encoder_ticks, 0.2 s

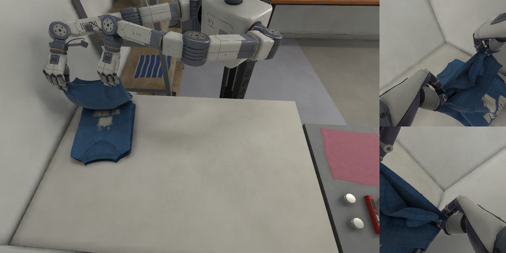R joints 90 23 -64 26 98 -62 -55, 813 -257 1044, 26 5 -97, 65 73 21, 1, tips 19 40 125, 21 57 127, 4 54 127, -13 48 122, -27 49 109. L joints 104 -14 -93 50 69 -89 101, 651 -143 1060, 7 -18 -98, -83 -56 4, 1, tips 14 -42 122, 16 -59 125, 4 -57 125, -13 -52 122, -28 -54 109. Torso joints 650. Base. Camera 778 566 1641, -34 -42 -84, -76 65 -2
3071,2305,1325,2341,3163,1339,1422,1,19,40,125,21,57,127,4,54,127,-13,48,122,-27,49,109,3230,1891,989,2620,2831,1031,3199,1,14,-42,122,16,-59,125,4,-57,125,-13,-52,122,-28,-54,109,650,0,0,2048

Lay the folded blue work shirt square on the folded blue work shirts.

3055,2299,1329,2346,3164,1368,1418,0,20,81,101,19,31,115,5,41,119,-13,47,122,-27,49,109,3216,1897,981,2621,2816,1034,3197,0,20,-75,103,20,-36,115,5,-47,120,-13,-51,122,-28,-54,109,650,0,0,2048
